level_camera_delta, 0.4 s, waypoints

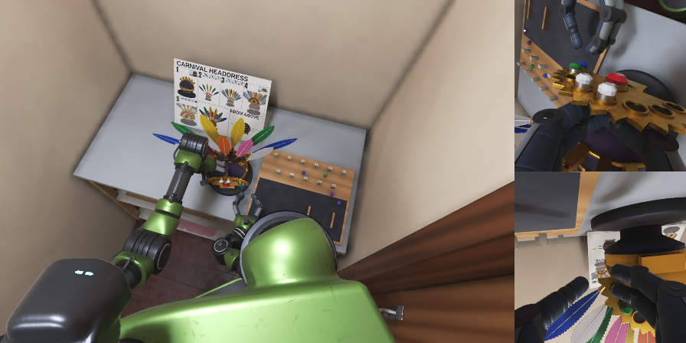R -36 1136 415, 4 17 98, -100 -1 4, 24, tips 0 -21 145, 12 20 146, -12 20 147. L -127 1067 482, 57 82 3, -81 57 -8, 0, tips 0 3 140, 12 -2 146, -12 -2 145. Base. Camera 2022, 0 91 42, 100 0 0

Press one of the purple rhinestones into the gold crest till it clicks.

R601519513447520497501t500500500i500499500m500500500 L500500499500500500501t500507503i500498501m500498501 B500500500
